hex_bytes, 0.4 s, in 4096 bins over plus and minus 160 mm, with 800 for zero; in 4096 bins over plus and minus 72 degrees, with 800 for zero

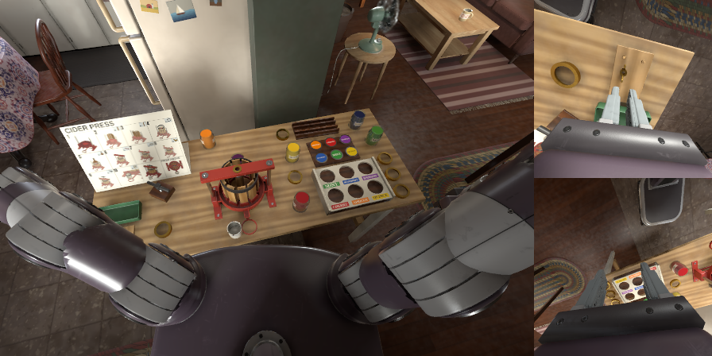R 433 587 204, -1 100 0, -100 -1 -1, 60. L -563 857 250, 1 100 0, -96 1 -27, 16. Base. Camera 967, 0 87 50, 100 0 0

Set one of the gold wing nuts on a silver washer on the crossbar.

8008047FF8008008005CD8027F7A0A800800800D3B800800800
